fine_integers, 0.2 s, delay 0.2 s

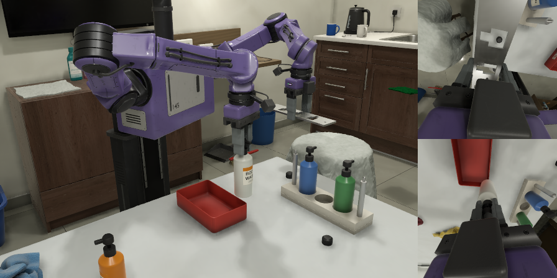R 434 -162 212, 1 1 -100, 8 100 1, 22. L 444 189 210, -1 0 -100, -34 -94 0, 58. Base. Camera 895 -959 594, -54 76 -36, 82 57 -3
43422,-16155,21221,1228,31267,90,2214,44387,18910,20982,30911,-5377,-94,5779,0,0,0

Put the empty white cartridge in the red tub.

38870,-18711,19966,6152,30854,-59,29,44383,18926,21044,30923,-5369,-58,4769,-2,0,1
